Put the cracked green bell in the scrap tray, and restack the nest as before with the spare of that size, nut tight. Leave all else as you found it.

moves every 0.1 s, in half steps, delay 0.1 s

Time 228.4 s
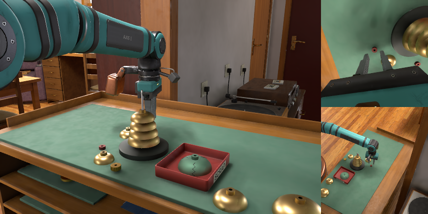C516 R492575458500600500474500404032

R500498497
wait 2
R500518497
R500538497
R501554498
R501554498
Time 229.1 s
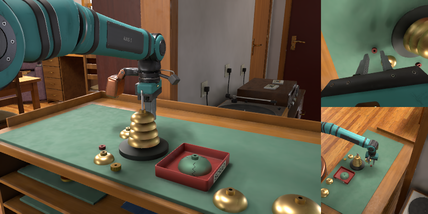C516 R492579458500600500474500404032

R501538498
R500520497
hold
hold
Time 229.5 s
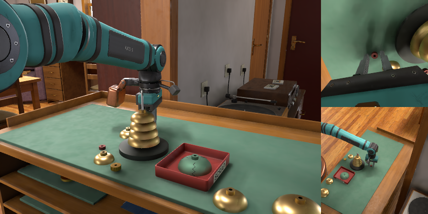C516 R492585458500600500474500404032

hold
R500498497500500500468
hold
hold
hold
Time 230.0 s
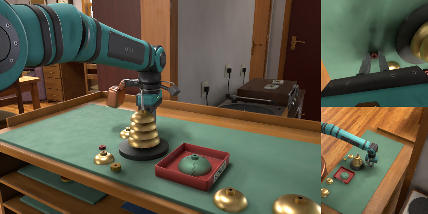C516 R492585458500600500474500404017

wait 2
R500488500
R500472497
R498438493
R497404485
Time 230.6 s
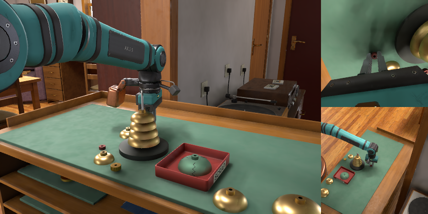C516 R492583458500600500474500404017

R495376468
R495362452
R492360434
R490366420
